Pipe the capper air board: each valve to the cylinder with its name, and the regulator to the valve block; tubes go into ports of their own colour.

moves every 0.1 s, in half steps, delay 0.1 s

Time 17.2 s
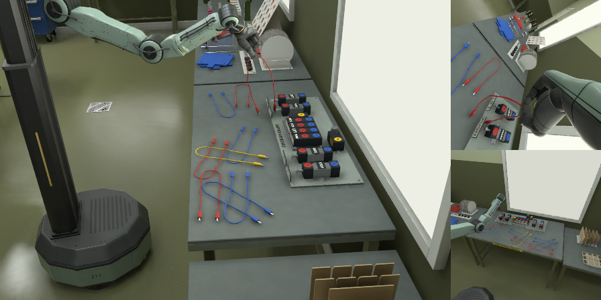C531 R525663704544590499516493598000t522547630i525563631m508554576r486552567e422646693

R458570431502518517500i501494497
R458568431505518518500
R457566430504516516500t501506496
R456564428504516516500
R456562428504516516500
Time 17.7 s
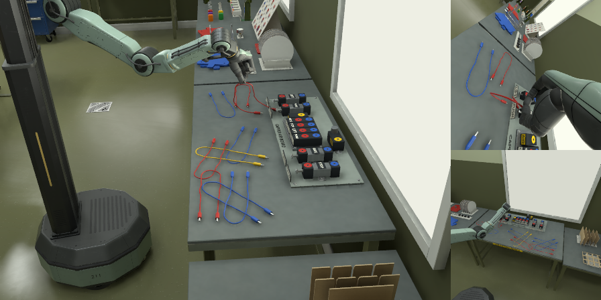C531 R514681687530595496532494595000t522547630i525563631m508554576r486552567e416654687

R456564428503514514500
R456564428503514514500
R456568428501514515500
R457568430501510515500
R459568433503508514500t501507496i501494496
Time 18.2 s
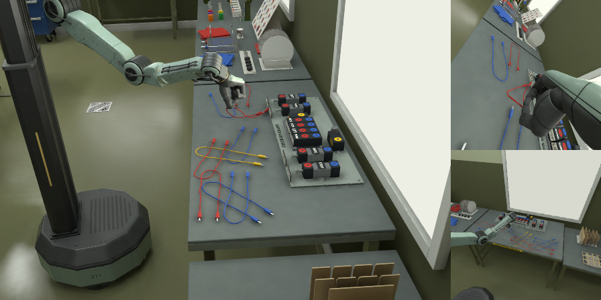C531 R502700667516599496546496589000t522547630i525562631m508554576r486552567e408659678

R460568435503508514500t501509496i501493496
R462568439503506514500t502510495i502492495
R469558448504504512500t502511494i502491494
R477544460502504508500t501512493i502489493
R485530474500502504500t502513493
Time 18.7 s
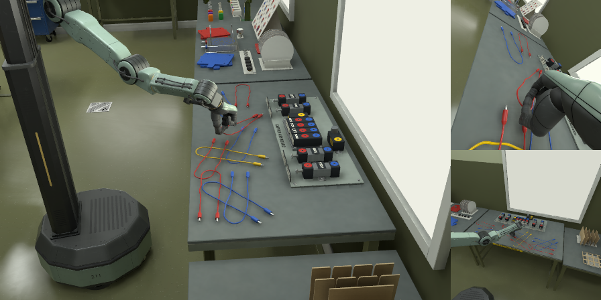C531 R491718650502600500551499586000t523547630i526562631m508554576r486552567e407653668

R490518485499502503500
R495506491
Rt499510494i498492494
R500500500t499507496i498494496
hold
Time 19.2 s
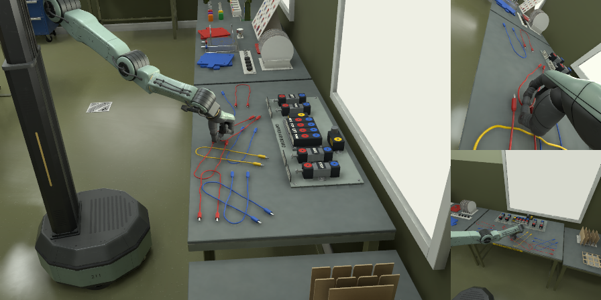C531 R488723645500600500553500585000t523547630i527562631m508554576r486552567e407649665

hold
hold
Rt500505497i500495497m500500501r500500501
Rt500499497i499502498m500499505r500498505
Rt500492498i499510499m500500508r500499506
